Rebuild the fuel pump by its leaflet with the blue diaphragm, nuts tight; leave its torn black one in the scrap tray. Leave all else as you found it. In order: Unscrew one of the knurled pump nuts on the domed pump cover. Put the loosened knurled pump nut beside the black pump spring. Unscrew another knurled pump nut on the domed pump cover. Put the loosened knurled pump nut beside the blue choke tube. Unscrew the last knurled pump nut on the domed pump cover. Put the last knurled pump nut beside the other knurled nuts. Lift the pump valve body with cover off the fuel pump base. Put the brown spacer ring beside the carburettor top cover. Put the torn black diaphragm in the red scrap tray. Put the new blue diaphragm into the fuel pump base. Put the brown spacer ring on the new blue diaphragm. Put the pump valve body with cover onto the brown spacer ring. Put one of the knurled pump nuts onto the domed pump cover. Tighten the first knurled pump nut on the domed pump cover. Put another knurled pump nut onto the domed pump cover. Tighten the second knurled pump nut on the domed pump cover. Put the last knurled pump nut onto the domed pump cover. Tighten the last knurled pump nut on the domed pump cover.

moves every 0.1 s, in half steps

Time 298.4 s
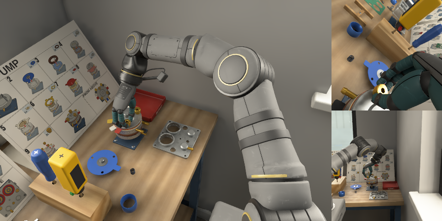C544 R469632379499600502451501413012t514526604i520550605m506551605e532572347

R498500501496404497500
R500500500
R500500500497478499500
Rt497514495m499494498
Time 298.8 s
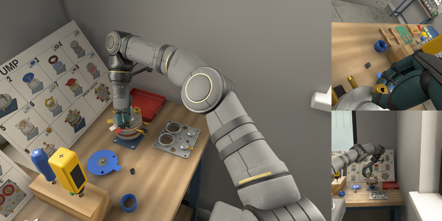C544 R469632379500600501491501400012t514527604i520551605m506551605e519581347

hold
hold
R500500500497506499500t499508498i499496499m500497499
R500500500497514499500t501501500i500499500m501500500
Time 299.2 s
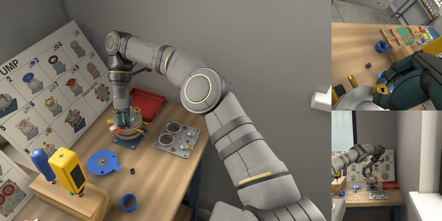C544 R469632379500600501492501400012t512527604i520551605m505551605e519581347

R500500500497538499500t501499500i500501500m500501500
R500500500499566498500t501499500i500502500m500502500
R500498500500600500500t500498500i500502500m500502500
R500498500500626500500t500498500i500502500m500503500
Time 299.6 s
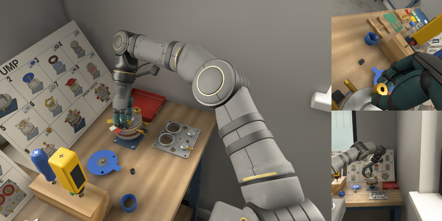C544 R468632379500600501464501407017t513524605i520553606m505553605e527575347

R502496499498642501500
R503496501498650501500i500502500
R503498501498652501500
R503500501498652501500
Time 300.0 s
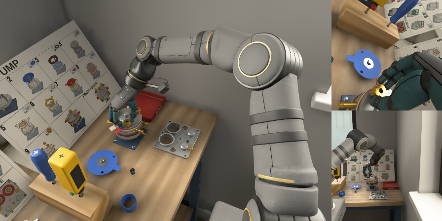C544 R468632379501600501408501461021t513522605i520556606m505555605e542559339

R504500500498652501500
R504502500500648500500
R504500503500630500500
R501498502501610502500
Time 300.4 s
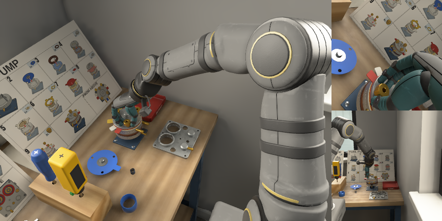C544 R469632379502600499408502540021t513522605i520556606m505555605e538545323

R499496503503594501500
R499496503503586501500m500501500e430480427
R498494501503584501500
R497494504503582501500e435498442
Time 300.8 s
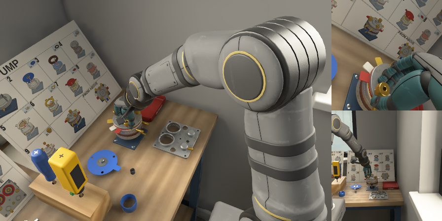C544 R469633379501600499439501579021t513522605i520556606m506556605e527541311

R500494504502584499500
R503494507502598499500
R504498509502620499500
R504500509504638498500
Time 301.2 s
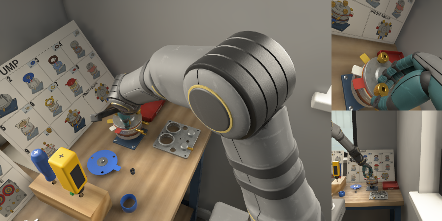C544 R469632379500600498486502599021t513522604i520556606m506556605e516542303

R498498505504648498500
R498496501503650496500
R497498499501652497500
R496502497501650497500t500501500
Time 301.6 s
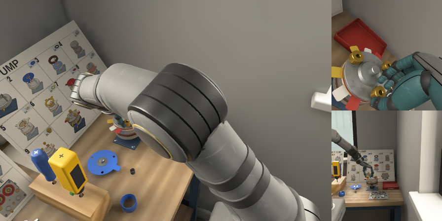C544 R469631380499600500563500578022t513521605i520556606m505556605e501551303

R496504497499650498500
R497506495497650499500t500502500
R497506495497648499500
R499506494496616500500
